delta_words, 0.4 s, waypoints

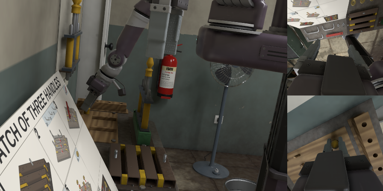R -174 355 1222, -44 90 8, 17 0 98, 23. L 41 50 592, -1 100 0, 29 0 96, 94. Camera 386, 3 23 97, 99 -13 0

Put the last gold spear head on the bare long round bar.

R right 8 up 56 near 6 tipaway 0 close 23 L right 0 tipright 1
